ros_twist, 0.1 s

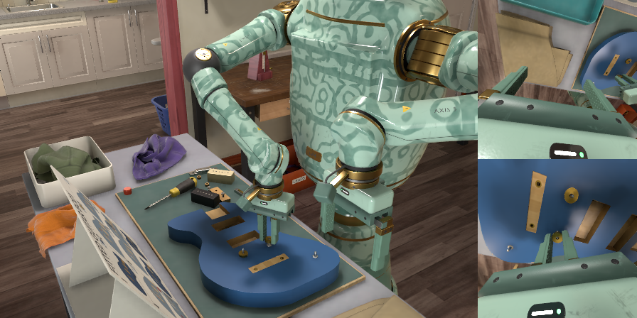R 318 53 81, 0 0 -100, 50 -87 0, 20. L 353 352 264, 0 -1 -100, -1 -100 1, 110. Base. Camera 818 800 733, -44 -78 -44, -86 51 -3

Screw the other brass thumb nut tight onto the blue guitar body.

right_twist: {linear: {x: 0.001, y: -0.005, z: -0.024}, angular: {x: 0.00, y: 0.00, z: 0.00}}
right_gripper: {position: 0.000}
left_twist: {linear: {x: 0.000, y: 0.000, z: 0.000}, angular: {x: 0.00, y: 0.00, z: 0.00}}
left_gripper: {position: 0.110}
cmd_vel: {linear: {x: 0.000, y: 0.000}, angular: {z: 0.00}}
